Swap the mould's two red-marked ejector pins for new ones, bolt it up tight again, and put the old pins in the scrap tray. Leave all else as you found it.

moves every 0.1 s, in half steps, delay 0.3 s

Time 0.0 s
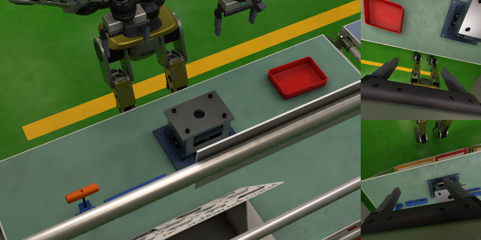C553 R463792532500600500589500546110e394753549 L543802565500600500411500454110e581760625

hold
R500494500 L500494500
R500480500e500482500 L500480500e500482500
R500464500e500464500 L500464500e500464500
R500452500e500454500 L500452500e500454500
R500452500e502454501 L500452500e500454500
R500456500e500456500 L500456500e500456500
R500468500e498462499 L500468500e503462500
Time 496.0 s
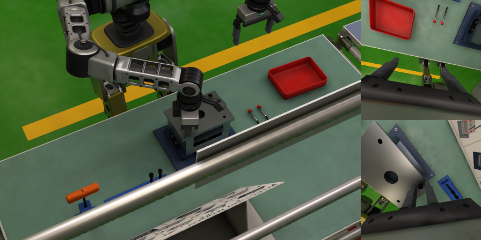C553 R507831487500600500504500400022e437771502 L558815568500600500412500453110e584766635

R501500498500570500500e502488504
R501500498500598500500
R500500497498612499500
R500500497498616499500
R500500497499616502500
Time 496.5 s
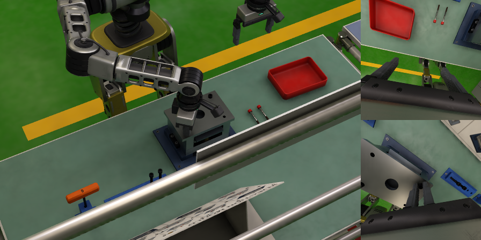C553 R507831487500600501467500406012e437770502 L558815568500600500412500453110e584766635

R500500497499614502500
R500500497499614502500e505482507
R500500497499616502500
R500500497499616502500
R500500497499616502500
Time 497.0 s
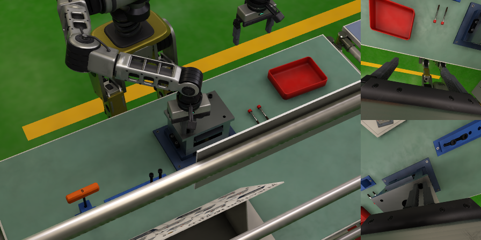C553 R507831487500600500402500481012e437767503 L558815568500600500412500453110e584766635

R500500497497616500500
R500500497497616500500
R500500497500614500500
R500500497500606500510e505480509
R500500497500570500500
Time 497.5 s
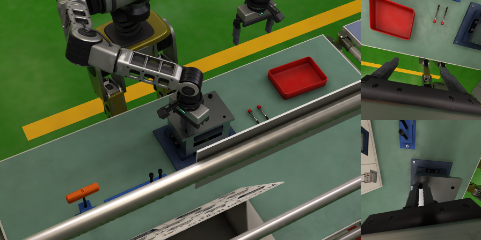C553 R507831487500600500436500577012e438763504 L558815568500600500411500453110e584766635

hold
hold
hold
hold
R497480497
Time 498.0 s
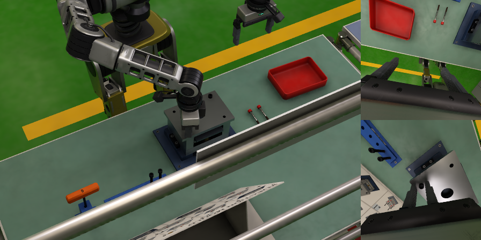C553 R507831487500600500492500600022e439760506 L558815568500600500411500453110e584765635

R492462491
R474460468500494500500
R452474445500488500500
R436490427500482500500
R430504419500476500503
R429514416500472500500
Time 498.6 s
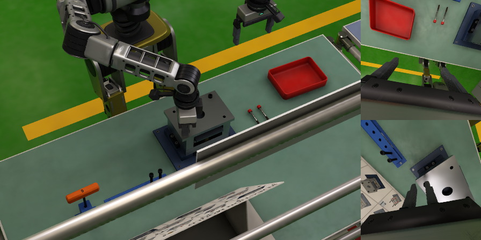C553 R503824482500600500489500599022e437758506 L558815568500600500412500453110e584766635

R434520420500472500500
R447540436499472502500
R462558455499474502500
R479558478499478502500
R494544492498484499500
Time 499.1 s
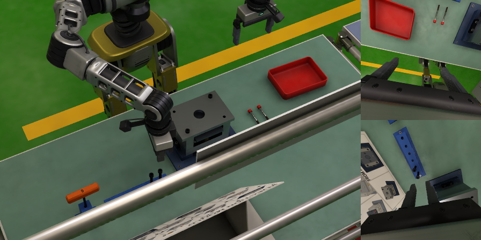C553 R485827461500600501467500594025e426763502 L558815568500600500412500453110e584766635

R500524500
R500508500500498500500
hold
hold
hold
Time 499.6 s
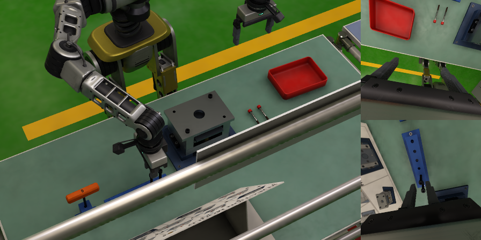C553 R481838457500600500454500589025e425770500 L558815568500600500412500453110e584766635

R500512500
R500524500
R500530500
R500526500
R497516500
R498506499
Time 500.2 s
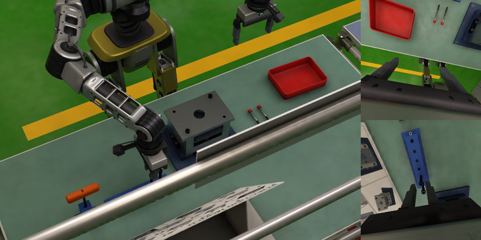C553 R481840457500600500454500589025e425771500 L558815568500600500412500453110e584766635

R500502500
R500502500500500500475
hold
R500500500
hold
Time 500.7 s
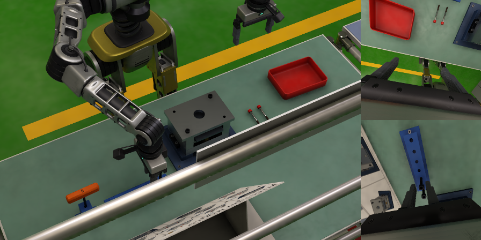C553 R481844457500600500454500589025e425773500 L558815568500600500411500453110e584765635

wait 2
R500490500500480500500
R500478500500456500500
R500470500500430500500
R500464500500412500500
R500456500500404500500e496482505
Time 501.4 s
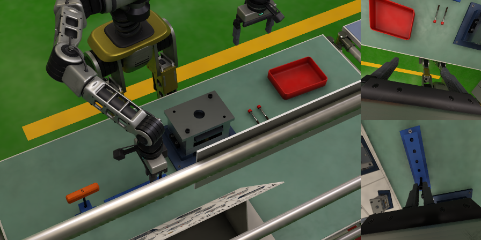C553 R481844457500600500449500586012e425773499 L558815568500600500412500453110e584766635

R500448500500404500500
R500440500500402500500
R500434500500402500500
R500430500500402500500
R503430503500400500500
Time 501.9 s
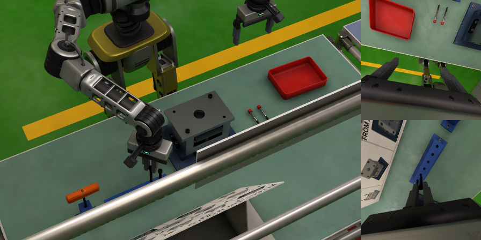C553 R481833457500600500403500526012e424769500 L558815568500600500412500453110e584766635

R511432509500400500500
R520438517500402500500
R532452527502402501500
R543468536502402501500e531482510
R551482542500400500500
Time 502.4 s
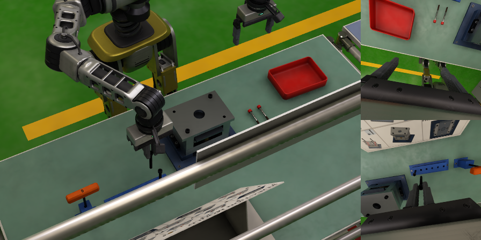C553 R482815458500600500420500440012e425765502 L558815568500600500412500453110e584766635

R554494544500400500500
R554500544500402500500
R556502546500402500500
R556500546501402498500
R554500544501402498500
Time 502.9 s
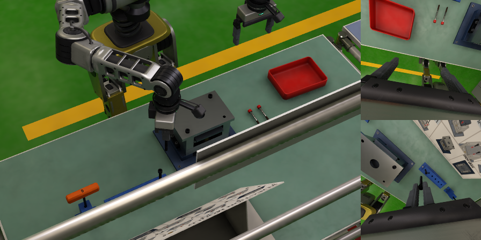C553 R493807467500600500498500400012e432761504 L558815568500600500412500453110e584766635

R554500544500402500500
R554500544500402500500
R554500544500402500500
R556500546500402500500
R556500546500402500500
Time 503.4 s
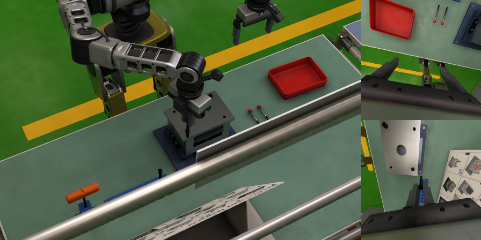C553 R508807479500600500577500437012e442763505 L558815568500600500412500453110e584766635

R554500544500402500500
R550500543500402500500e545500524
R547502541500402500500e545502524
R540504533500400500500e536504522
R531508525500404500500
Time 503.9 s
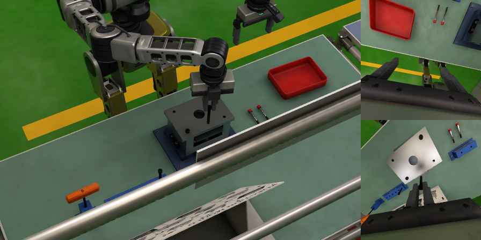C553 R523807491500600500598500522012e454764510 L558815568500600500412500453110e584766635

R517512514500422500500
R506516505500444500500
R502512501500470500500
R500504500500488500500
hold
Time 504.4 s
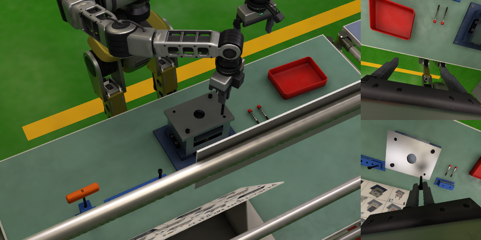C553 R532809499500600500548500588012e463766515 L558815568500600500412500453110e584766635

hold
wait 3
R502502501
R505504504
R506506508
R506506508
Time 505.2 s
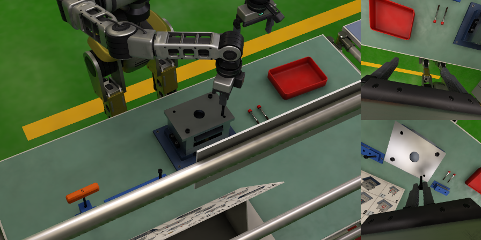C553 R532810499500600500535500594012e463767514 L558815568500600500412500453110e584766635

R506506508
R506508505
R505510504
R502510501
R500510500
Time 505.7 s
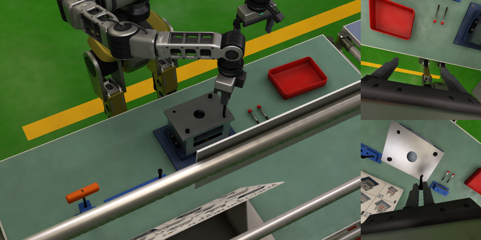C553 R533812501500600500535500593012e464767515 L558815568500600500412500453110e584766635

R500510500
R500512500
R500512500
R500510500
R500510500
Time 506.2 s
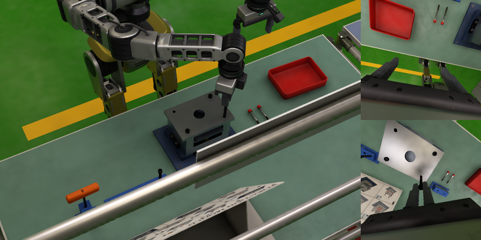C553 R534814501500600500535500594012e464769515 L558815568500600500412500453110e584766635

R500510500
R500510500
R500510500
hold
hold
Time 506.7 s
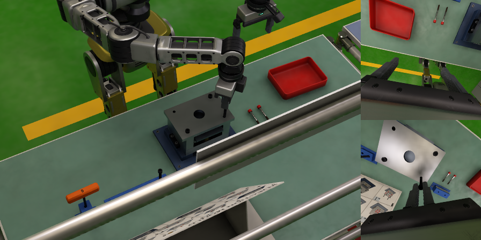C553 R534817501500600500536500593012e464770514 L558815568500600500412500453110e584766635

R500500500
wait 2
R500510500
R500522500
R500530500
R502532501
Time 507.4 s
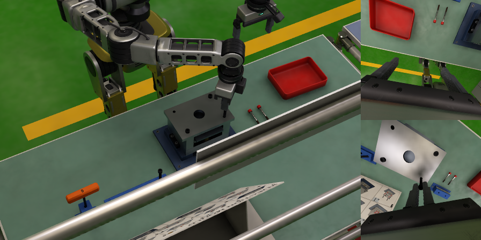C553 R534819501500600500536500593012e463771514 L558815568500600500412500453110e584766635

R500532500
R500532500
R500526500
R500520500
R500512500
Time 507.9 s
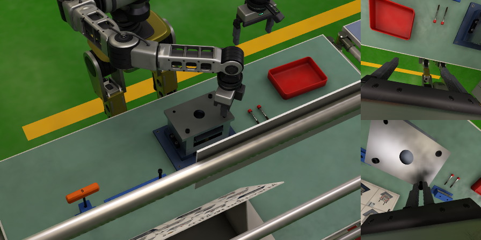C553 R534826501500600500535500594012e463774513 L558815568500600500412500453110e584766635

hold
hold
R500502497500516500500
R500502497500536500500
R500502497500570500500
